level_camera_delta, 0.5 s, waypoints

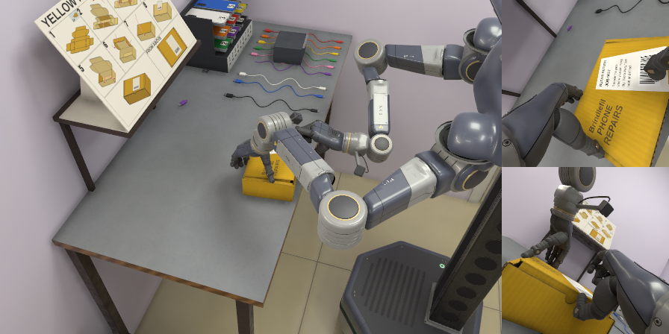R 112 907 941, -80 57 19, -56 -82 13, 26, tips 16 18 106, 16 75 108, 6 44 75, -10 41 66, -22 39 59. L 0 934 874, 10 99 -12, 66 -15 -73, 96, tips 15 12 123, 21 -102 125, 4 -106 125, -12 -107 122, -28 -103 103. Base. Camera 1005, -1 73 69, 100 2 0

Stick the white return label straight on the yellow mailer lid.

R492499502500500500499t500500500i500500500m500500500r500500500l500500500 L502508501502501501490t503480504i501510502m500500500r500500500l500498500 B500500500
